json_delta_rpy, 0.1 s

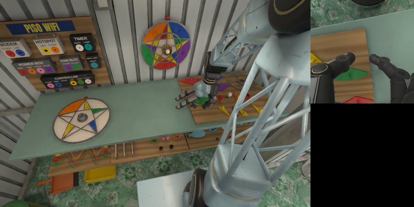R 490 -156 110, 0 1 -100, 23 97 1, 31, tips 0 -28 176, 30 125 157, 0 26 178, -30 125 157. Base. Camera 17 189 724, 65 -13 -75, -19 -98 0

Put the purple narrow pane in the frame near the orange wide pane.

{"arm": {"position": {"x": -4.7, "y": -29.1, "z": -0.5}, "rotation": {"roll": 0.2, "pitch": 0.0, "yaw": 1.0}, "grip": 0.21}}
